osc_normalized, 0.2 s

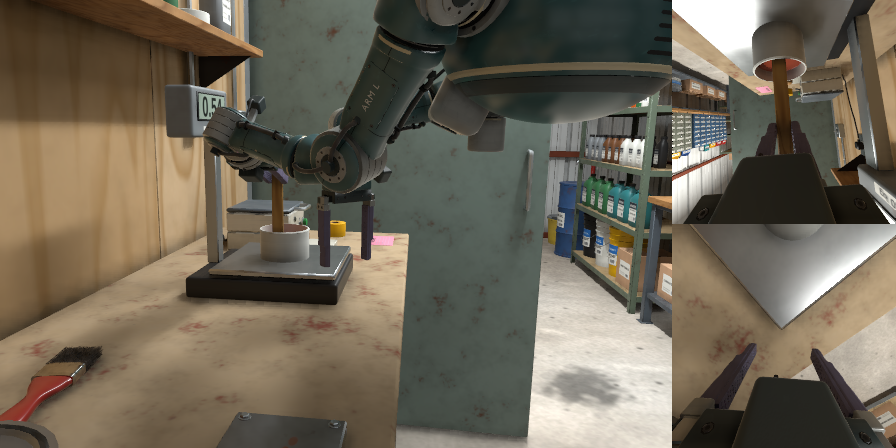R 344 57 96, 0 0 -100, 0 -100 0, 80. L 508 103 224, 59 -71 -39, 77 64 0, 21. Camera -391 629 319, 79 -59 -18, -60 -80 1

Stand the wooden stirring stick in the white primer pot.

[0.000, 0.000, 0.000, 0.000, 0.000, 0.000, -1.00, 0.000, 0.000, 0.000, 0.000, 0.000, 0.000, 1.00]
